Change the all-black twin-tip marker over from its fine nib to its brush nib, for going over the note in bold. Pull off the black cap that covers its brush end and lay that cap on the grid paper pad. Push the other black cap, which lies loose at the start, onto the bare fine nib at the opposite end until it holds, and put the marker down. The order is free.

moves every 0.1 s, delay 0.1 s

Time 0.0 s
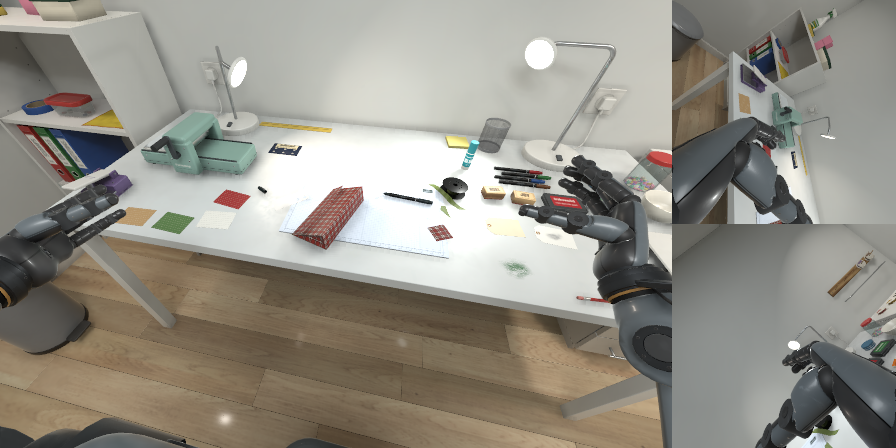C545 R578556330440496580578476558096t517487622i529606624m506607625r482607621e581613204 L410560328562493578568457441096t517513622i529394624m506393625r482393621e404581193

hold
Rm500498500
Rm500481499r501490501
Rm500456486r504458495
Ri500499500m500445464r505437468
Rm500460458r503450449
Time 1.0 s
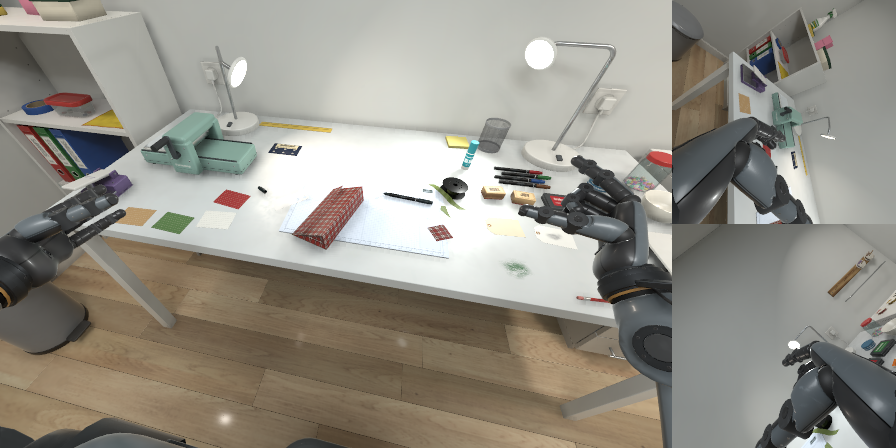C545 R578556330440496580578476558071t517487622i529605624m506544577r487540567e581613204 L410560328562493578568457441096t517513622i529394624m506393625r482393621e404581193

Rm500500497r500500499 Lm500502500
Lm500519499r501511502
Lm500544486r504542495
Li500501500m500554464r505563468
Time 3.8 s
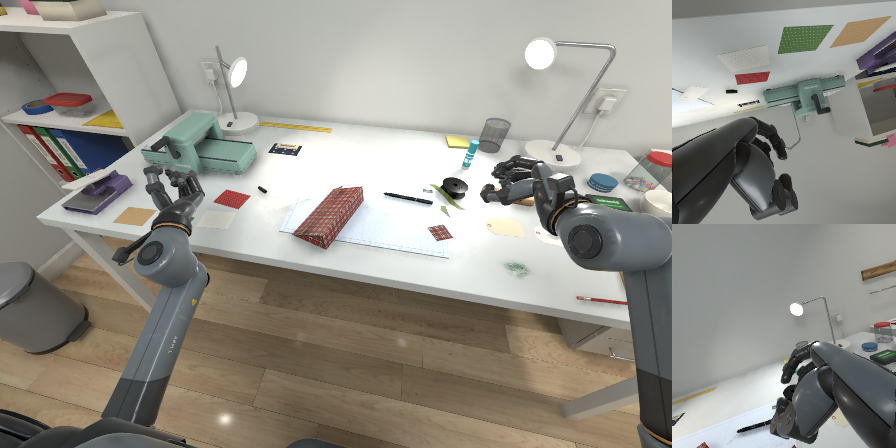C545 R571574360446555564565478573012t518526607i526566608m506544575r487540566e596606238 L408576374455438564475440424012t518474607i526434608m506456575r487460566e421617243

R496511518491499493500r500500501 L510515529495497472500
R495512518491499493500 L511515529494496472500
R495512518491499493500 L512515529492496473500
R496512518492499493500e499491523 L513515528491496473500
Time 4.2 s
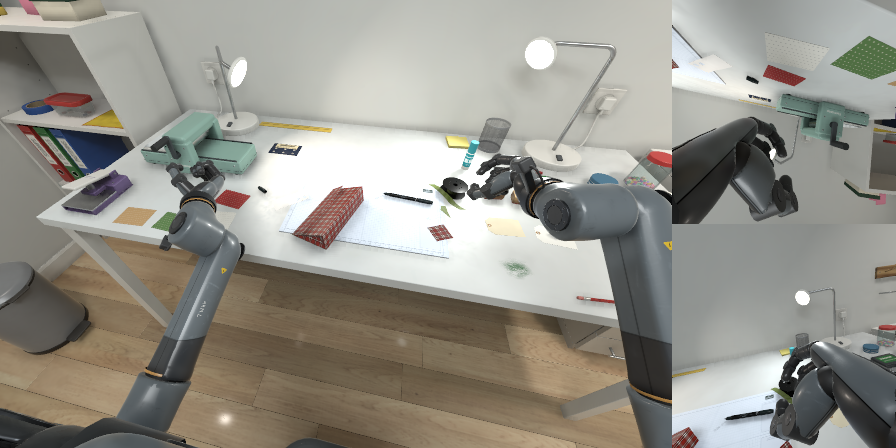C545 R569580368452568555562482576013t517526607i526567609m506544575r487540567e599601249 L412584387431468565455449427013t517474607i526433609m506456575r487459567e427618260

R496512517492499493500 L513515527490495473500
R495512517491499494500 L513514526488494474500
R495513517491499494500 L513512524487494475500
R495513517491499493500 L512510523486494475500e514483541
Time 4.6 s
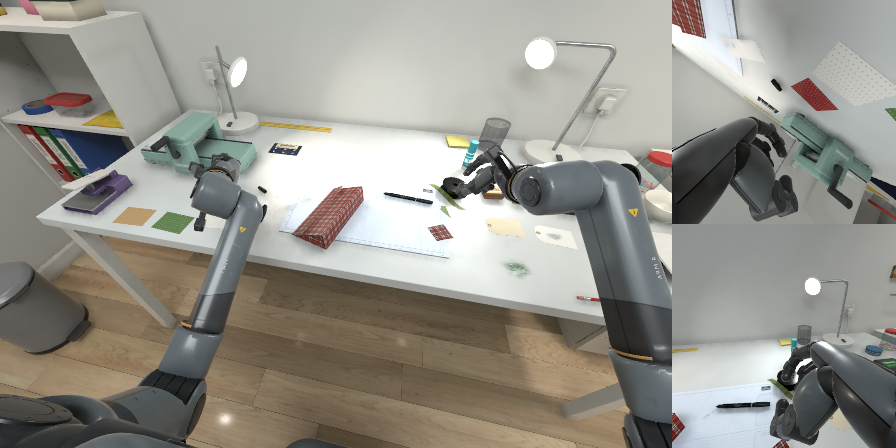C545 R567586375459579544559486580013t517526607i526567609m506544575r487540567e598596258 L418592399420509560443457430013t517474607i526433609m506456575r487459567e437614278

R496513517491499493500 L509509521485494476500e503478540
R495513517491499493500 L506506519485493476500e505475540
R495514517492499493500e500481521 L505504516485493476500
R495514517492499493500e503476521 L506503514486493476500
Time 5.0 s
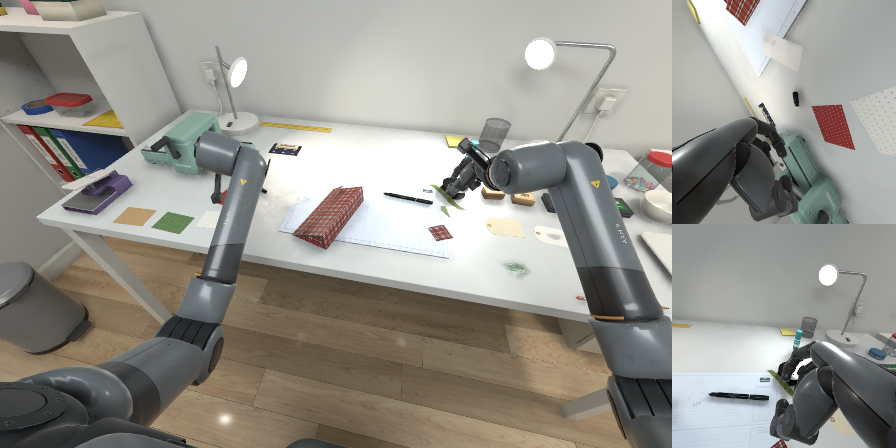C545 R566593383468590531556491582013t517526607i526567609m506544575r487540567e597589268 L422598408428554543434465433013t517474607i526433609m506456575r487459567e441604295

R496514517492499494500e500476522 L506502512487493476500
R495514516491499494500e497477522 L505503510487492476500
R495515516491499493500e494477522 L504504508488492476500
R496515516491499493500e491477521 L506506506489491475500
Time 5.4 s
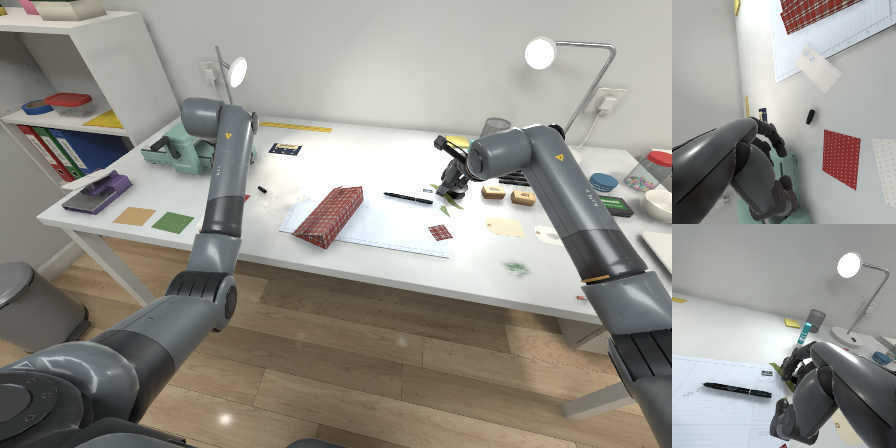C545 R564600390477596518554497584013t517526607i526567609m506544575r487540567e595579278 L425600411449583522432477430013t517474607i526433609m506456575r487459567e445591307

R496516515491499494500e488477521 L507507505490490475500
R496516513493500495500e488481518 L508508504490489475500
R497516510496500496500e491486513 L508510504491488476500
R498515507498500498500e494493506 L508511504491488477500
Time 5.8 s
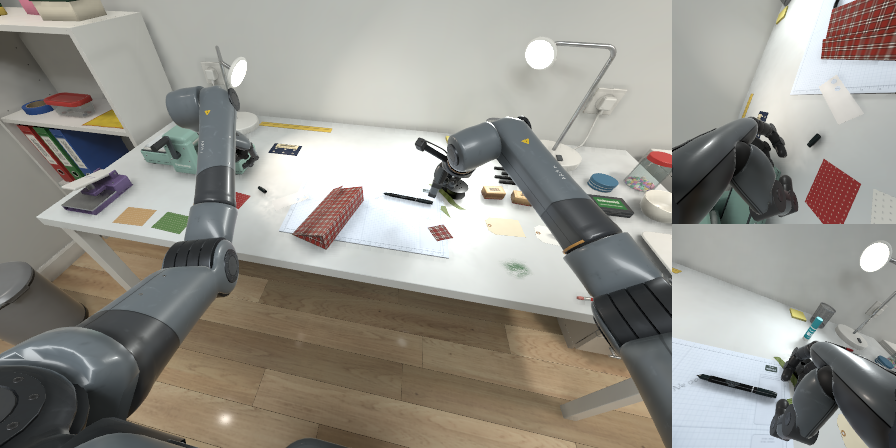C545 R563606395484598509554502584013t517526607i526567609m506544575r487540567e590570286 L430604412478597504438489423013t517474607i526433609m506456575r487459567e446581314

R499514504 L508511503491487476500
R499512502 L507511503492487478500
R500511500 L506511502492488481500
R500509500 L504514501494491486500
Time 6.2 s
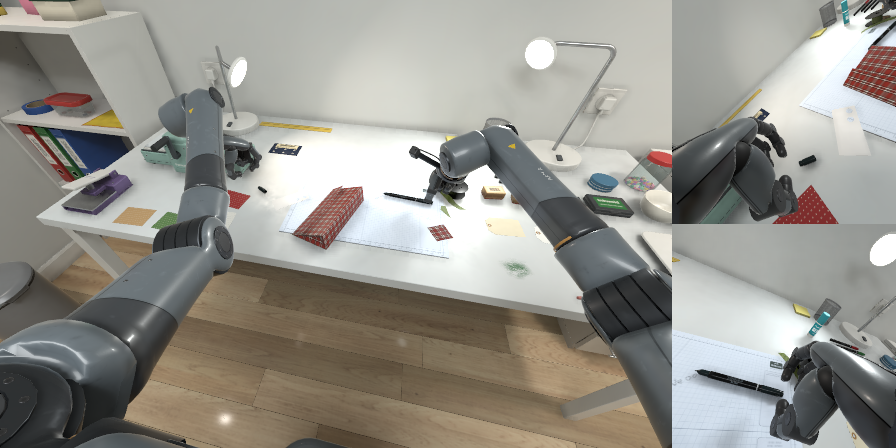C545 R562612396484598508554502584013t517526607i526567609m506544575r487540567e589571287 L434610413512599489451496413013t517474607i526433609m506456575r487459567e444575317

R500507500 L501517501
R500504500 L500514500
L500506500
hold
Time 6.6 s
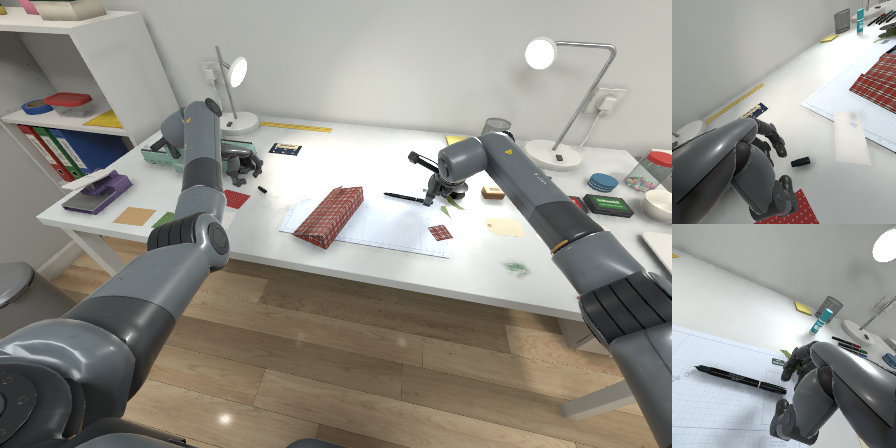C545 R562614396484598508554502584013t517526607i526567609m506544575r487540567e588571287 L435615413517598488454497411013t517474607i526433609m506456575r487459567e443575317

hold
R498505502500499500500 L505505498
R496510505 L511510496
R495513507 L514513495
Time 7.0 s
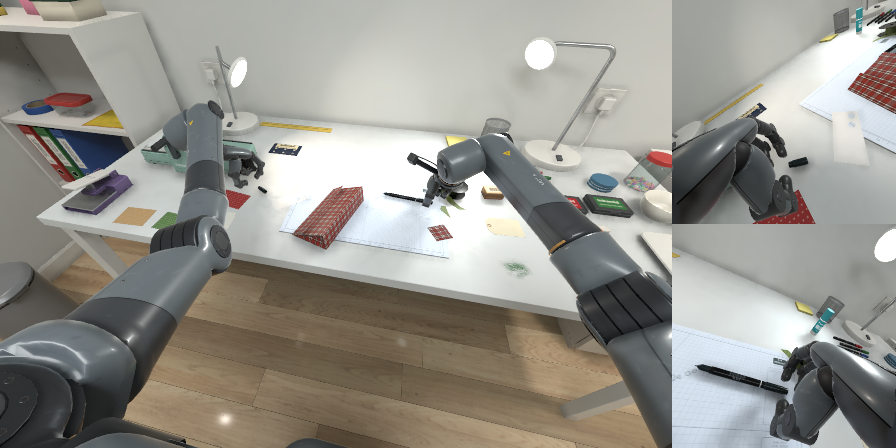C545 R561617398484598508553502585013t517526607i526567609m506544575r487540567e587572287 L437617412517598488454497411013t517474607i526433609m506456575r487459567e444578316

R495513507e492495506 L514512496
R498511505 L509512499
R502507503 L504509503
R502504501 L501505503
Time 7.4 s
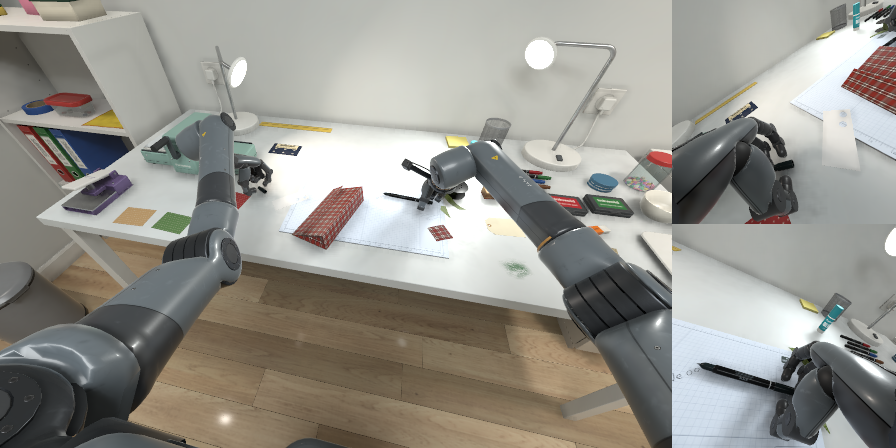C545 R561621400484598508553502585013t517526607i526567609m506544575r487540567e584571289 L441623412517598488454497411013t517474607i526433609m506456575r487459567e447580314

hold
hold
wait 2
R501500500
R502501501500499500500 L500501501
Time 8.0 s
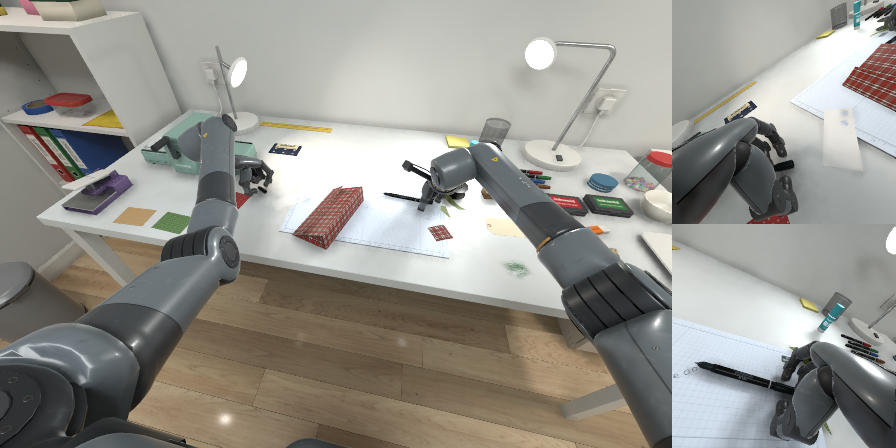C545 R561622400484598508553502585013t517526607i526567609m506544575r487540567e584571289 L441623412517598488454497411013t517474607i526433609m506456575r487459567e446580315

R502502502 L500502502
R502503502 L500503503
R503504502 L500504503
R503504502 L501504503501501500500
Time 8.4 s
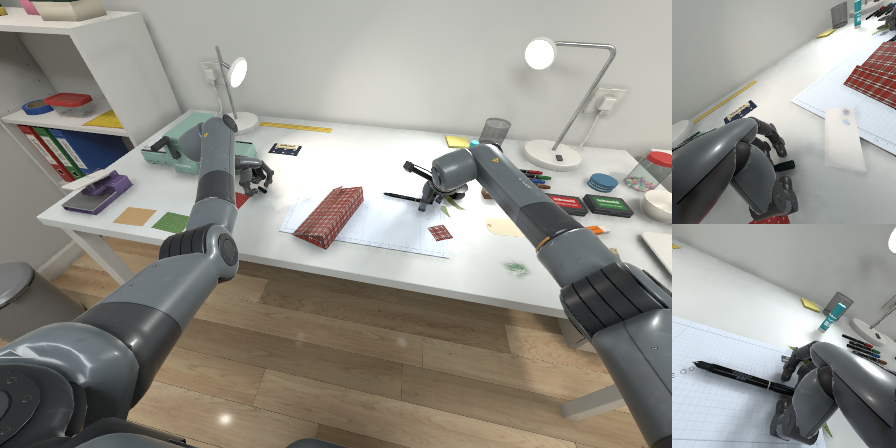C545 R562623401484598508553502585013t517526607i526567609m506544575r487540567e583571290 L441624413517598488454497411013t517474607i526433609m506456575r487459567e446578315

R500500500 L500500500500500500500
L500498499
L500499499500500500500
hold
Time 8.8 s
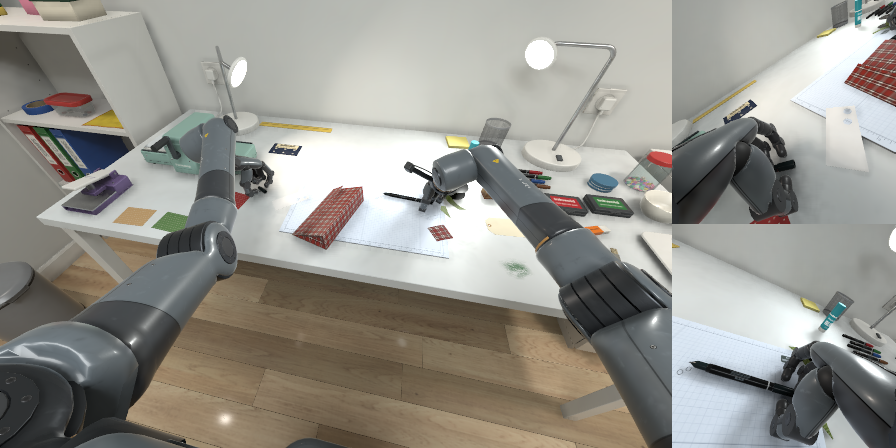C545 R562623401484598508553502585013t517526607i526567609m506544575r487540567e583571290 L441624413517598488454497411013t517474607i526433609m506456575r487459567e445578315

L500500500
hold
hold
Ri500500501 L501500501
L501502502
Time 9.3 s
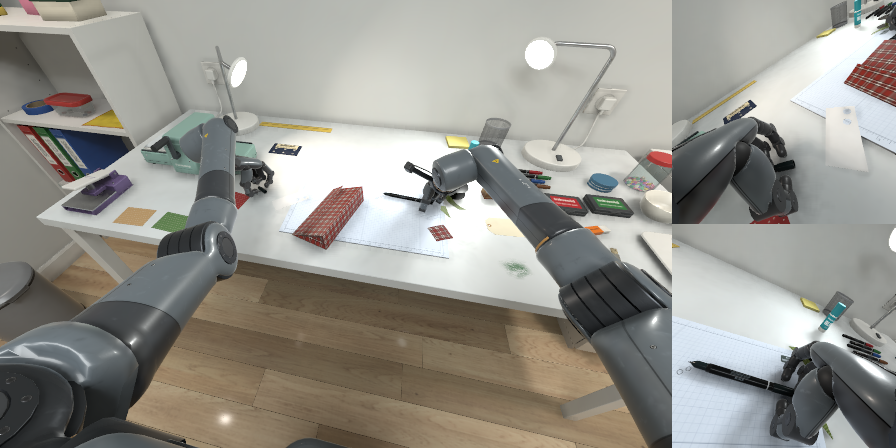C545 R562623401484598508553502585013t517526607i526567609m506544575r487540567e583571290 L442624414517598488454497411013t517474607i526433609m506456575r487459567e445578316

L500503503
R500500500 L500504503
L500504503501500500500
L500504503
